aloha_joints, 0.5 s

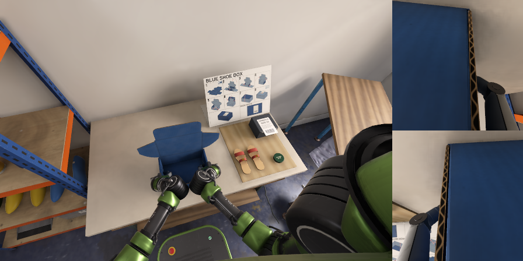R joints -27 -16 97 -52 -79 -41, 443 -172 32, 57 -1 -82, 0 100 -1, 4, tips 0 -14 144, 12 8 143, -12 6 147. L joints -43 -6 88 -51 -88 -32, 457 54 34, 59 -5 -81, 7 100 -1, 7, tips 0 12 143, 12 -14 144, -12 -9 145. Torso joints 714. Base. Head -16 56. Camera 98 -19 928, 54 -16 -83, -28 -96 0
[-0.753, -0.106, 1.542, -0.892, -1.542, -0.567, 0.05, 0.000, 0.012, 0.143, 0.012, -0.014, 0.144, -0.012, -0.009, 0.145, -0.472, -0.278, 1.696, -0.904, -1.384, -0.711, 0.03, 0.000, -0.014, 0.144, 0.012, 0.008, 0.143, -0.012, 0.006, 0.147, 0.714, 0.000, 0.000, 0.000, -0.281, 0.977]

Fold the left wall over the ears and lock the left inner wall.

[-0.756, -0.087, 1.471, -0.893, -1.522, -0.525, 0.00, 0.000, 0.007, 0.141, 0.012, -0.015, 0.144, -0.012, -0.002, 0.143, -0.474, -0.285, 1.682, -0.919, -1.359, -0.675, 0.00, 0.000, 0.006, 0.134, 0.012, -0.002, 0.138, -0.012, -0.014, 0.137, 0.712, 0.000, 0.000, 0.000, -0.279, 0.978]
